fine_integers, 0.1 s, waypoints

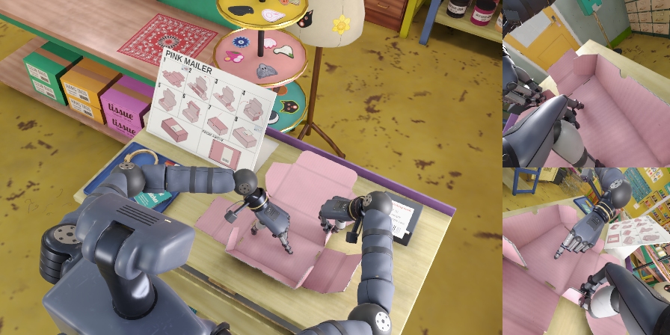R 629 -134 927, 10 0 -100, -4 100 0, 0, tips 15 39 124, 24 52 126, 6 53 125, -10 40 60, -21 40 54. L 529 -2 871, 1 1 -100, -6 100 1, 75, tips 15 14 121, 16 -108 123, 6 -44 74, -10 -41 66, -21 -39 59. Base. Camera -199 -405 2190, 54 35 -76, 56 -83 1
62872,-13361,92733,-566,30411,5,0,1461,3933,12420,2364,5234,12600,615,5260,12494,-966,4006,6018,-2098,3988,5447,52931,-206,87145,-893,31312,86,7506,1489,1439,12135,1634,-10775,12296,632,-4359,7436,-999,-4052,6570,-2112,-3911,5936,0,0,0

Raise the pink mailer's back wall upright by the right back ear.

59177,-13664,92645,-585,29081,140,0,1712,5583,11820,2156,4375,12235,552,4545,12095,-1057,4190,5589,-2100,4038,5232,52911,67,85024,-783,31397,19,5982,1400,752,12271,1410,-11197,12096,628,-4366,7478,-1003,-4053,6571,-2157,-3912,5955,-3,-3,2
